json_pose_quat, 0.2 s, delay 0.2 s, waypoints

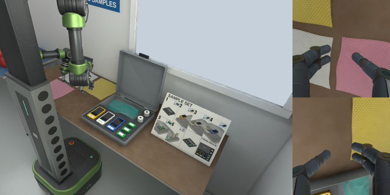R 268 -39 88, 22 -1 -98, 98 0 22, 41, tips 0 -29 146, 12 28 147, -12 28 147. L 271 166 88, 21 -1 -98, -98 0 -21, 41, tips 0 29 146, 12 -28 147, -12 -28 147. Base. Camera -579 -1056 982, 70 40 -59, 55 -83 9
{"right": {"position": [0.268, -0.039, 0.088], "rotation": [0.081, 0.703, 0.703, 0.076], "gripper": 0.041, "thumb": [0.000, -0.029, 0.146], "index": [0.012, 0.028, 0.147], "middle": [-0.012, 0.028, 0.147]}, "left": {"position": [0.271, 0.166, 0.088], "rotation": [0.074, -0.702, 0.704, -0.077], "gripper": 0.041, "thumb": [0.000, 0.029, 0.146], "index": [0.012, -0.028, 0.147], "middle": [-0.012, -0.028, 0.147]}, "base": [0.000, 0.000, 0.000]}

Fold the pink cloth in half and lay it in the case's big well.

{"right": {"position": [0.257, 0.015, 0.078], "rotation": [0.057, 0.708, 0.702, 0.056], "gripper": 0.039}, "left": {"position": [0.260, 0.219, 0.078], "rotation": [0.055, -0.704, 0.706, -0.059], "gripper": 0.039}, "base": [0.000, 0.001, 0.000]}
